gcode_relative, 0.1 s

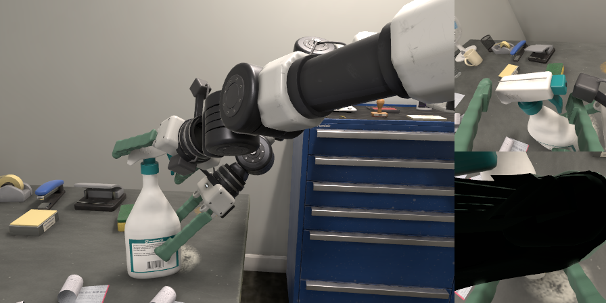R 786 77 61, 70 25 -67, 34 -94 0, 55. L 801 83 227, 65 -63 -43, -75 -43 -50, 113. Camera 598 737 432, 9 -96 -26, -100 -10 1

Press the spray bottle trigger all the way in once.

T1 G91 G1 X0.0 Y0.0 Z0.0 A0.0 B0.0 C0.0 S45.6
T2 G91 G1 X0.8 Y0.5 Z0.7 A0.0 B0.0 C0.0 S83.0
